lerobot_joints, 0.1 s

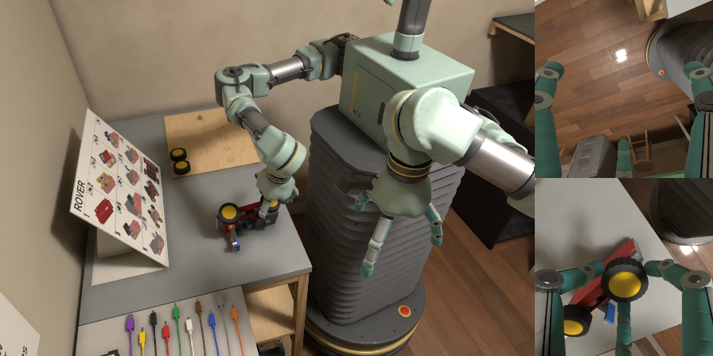R joints 91 -2 -95 96 -136 135 126, 396 20 108, -2 -37 -93, -21 91 -36, 54, tips 0 -34 145, 30 18 146, -31 18 146. L joints 133 72 -100 120 -117 142 -93, 332 370 313, 0 0 -100, 0 -100 0, 142, tips 0 82 147, 71 -41 147, -71 -41 147. Torso joints 326. Base. Camera 681 668 825, -29 -68 -67, -91 41 -2
{"right_j1.pos": 91.0, "right_j2.pos": -2.0, "right_j3.pos": -95.0, "right_j4.pos": 96.0, "right_j5.pos": -135.8, "right_j6.pos": 134.6, "right_j7.pos": 126.2, "right_grip.pos": 38, "right_thumb_x.pos": 0.0, "right_thumb_y.pos": -34.2, "right_thumb_z.pos": 145.2, "right_index_x.pos": 29.9, "right_index_y.pos": 18.3, "right_index_z.pos": 146.0, "right_middle_x.pos": -31.2, "right_middle_y.pos": 18.2, "right_middle_z.pos": 145.9, "left_j1.pos": 132.7, "left_j2.pos": 71.5, "left_j3.pos": -99.5, "left_j4.pos": 119.8, "left_j5.pos": -117.4, "left_j6.pos": 141.6, "left_j7.pos": -93.1, "left_grip.pos": 100, "left_thumb_x.pos": 0.0, "left_thumb_y.pos": 82.0, "left_thumb_z.pos": 146.6, "left_index_x.pos": 71.1, "left_index_y.pos": -41.1, "left_index_z.pos": 146.5, "left_middle_x.pos": -71.1, "left_middle_y.pos": -41.0, "left_middle_z.pos": 146.5, "t1.pos": 326.1, "forward.pos": 0.0, "left.pos": 0.0, "turn_left.pos": 0.0}

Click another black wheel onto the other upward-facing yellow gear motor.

{"right_j1.pos": 91.0, "right_j2.pos": -2.0, "right_j3.pos": -95.1, "right_j4.pos": 96.0, "right_j5.pos": -135.8, "right_j6.pos": 134.6, "right_j7.pos": 126.2, "right_grip.pos": 43, "right_thumb_x.pos": 0.0, "right_thumb_y.pos": -38.7, "right_thumb_z.pos": 145.7, "right_index_x.pos": 33.4, "right_index_y.pos": 19.8, "right_index_z.pos": 146.0, "right_middle_x.pos": -34.2, "right_middle_y.pos": 19.7, "right_middle_z.pos": 145.9, "left_j1.pos": 132.7, "left_j2.pos": 71.5, "left_j3.pos": -99.5, "left_j4.pos": 119.8, "left_j5.pos": -117.4, "left_j6.pos": 141.6, "left_j7.pos": -93.1, "left_grip.pos": 100, "left_thumb_x.pos": 0.0, "left_thumb_y.pos": 82.0, "left_thumb_z.pos": 146.6, "left_index_x.pos": 71.1, "left_index_y.pos": -41.1, "left_index_z.pos": 146.5, "left_middle_x.pos": -71.1, "left_middle_y.pos": -41.1, "left_middle_z.pos": 146.5, "t1.pos": 326.1, "forward.pos": 0.0, "left.pos": -0.1, "turn_left.pos": 0.0}
